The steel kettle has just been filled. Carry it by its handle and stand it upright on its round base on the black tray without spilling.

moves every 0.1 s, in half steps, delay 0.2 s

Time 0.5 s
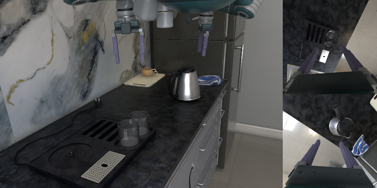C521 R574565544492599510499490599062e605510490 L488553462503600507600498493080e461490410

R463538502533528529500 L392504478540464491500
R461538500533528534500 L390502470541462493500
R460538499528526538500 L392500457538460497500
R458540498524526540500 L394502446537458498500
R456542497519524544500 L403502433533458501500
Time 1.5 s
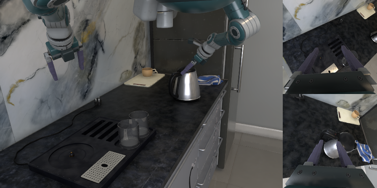C521 R552587543453566558559474577046e589526457 L437554436481576562582478552080e465491351

R468534493487512530500 L467502423507474504500
R479522496489508519500 L481502449503482502500
R487510498493504510500 L490502472
R496504499
hold
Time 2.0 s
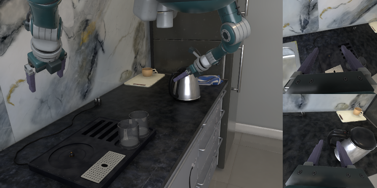C521 R545596541443557559572499570046e583529461 L428554416464570561568476569080e474485338

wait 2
L500498500
Re511502498 Le501502498
Re515508496 Le502506497
Re514512493 L500500500e503510495
R501498498e516514491 Le503512495
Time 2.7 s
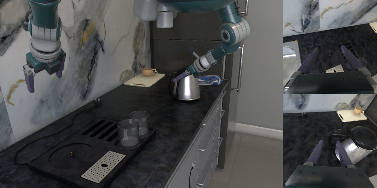C521 R544596541443558559572500570046e583530461 L428554416464571561568476569080e475484338

Re516518491 Le504514493
Re517522489 Le504518493
Re517526489 L500498500e507520493
Re515528488 Le507524493
Re515530488 Le507526493
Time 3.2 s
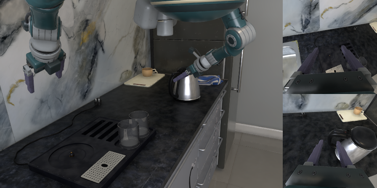C521 R545596541443558559572500570046e587534459 L428554416464571561568476569080e476488336

Re512532489 Le507528493
Re509534489 L499498502500498500500e507530493
Re507536490 Le506530494
Re507536490 Le506530494
Re507536493 L500500500e506532494
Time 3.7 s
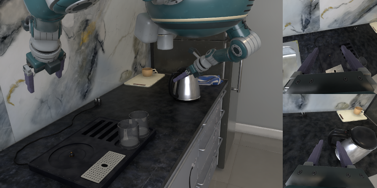C521 R545596541443558559572500570046e591542456 L428554416463571561568476569080e478494334

Re507536493 Le506534494
R499500502e506538494 Le505534496
Re505538496 Le505536496
Re507536497 Le504536498
R500500500e508536498 Le503536499
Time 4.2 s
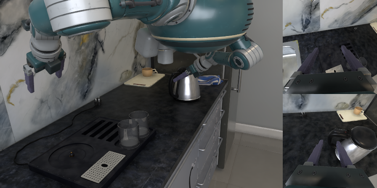C521 R544596541443557559572500570046e592551453 L428554416463571560568476570080e480503333

Re507534500 Le501534498
Re504528501 L500502500e500528500
Re504522501 Le500522500
R500502500e504516501 Le500518500
Re504514501 L500502500
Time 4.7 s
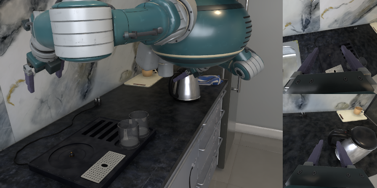C521 R544596541443557559571500570046e594560453 L428554416463571560568476570080e480512333

R500502500
hold
hold
hold
R494508506
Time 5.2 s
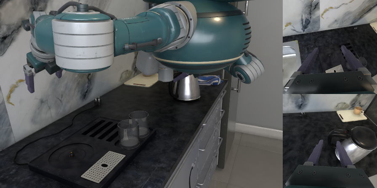C521 R545596541443557559571500570046e595563453 L428554416463571560568476569080e480515333

R486516514
R476526525
R472532532499500502500
R468534534
R468532534
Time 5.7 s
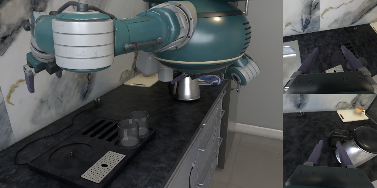C521 R541600545443557558571500570046e593565456 L428554416463571560568476569080e480515333

R473530530
R475526527
R482520519
R488512511
R497506505
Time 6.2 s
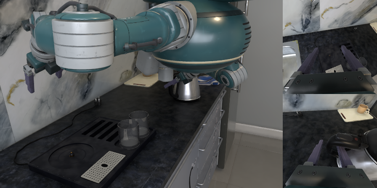C521 R533608553442557558571501570046e586571465 L428554416463571560568476569080e480515333

hold
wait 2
R500500500500500500460
R500500500500500500460
R500500500500500500460
R500500500500500500460
